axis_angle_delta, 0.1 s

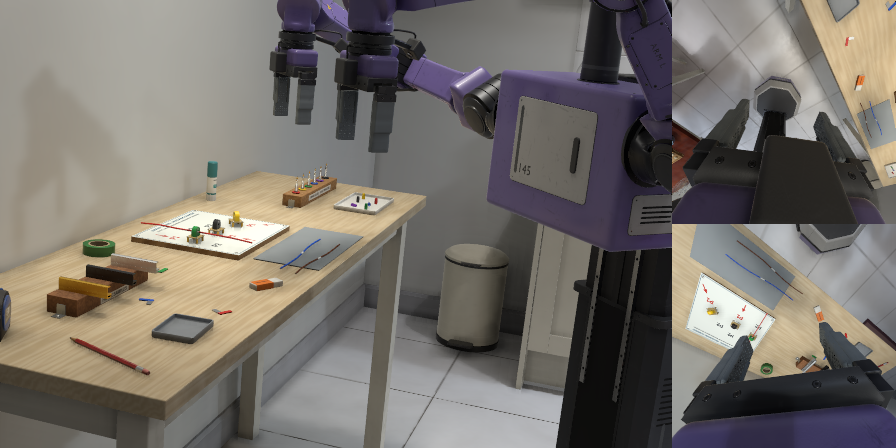R 410 -421 1100, 0 0 -100, 0 100 0, 94. L 489 4 1131, 0 0 -100, 0 -100 0, 94. Camera 1177 1253 1353, -45 -86 -24, -89 45 8

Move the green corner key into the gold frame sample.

right position: 0.0 0.0 -1.2
left position: 0.0 0.0 -1.2
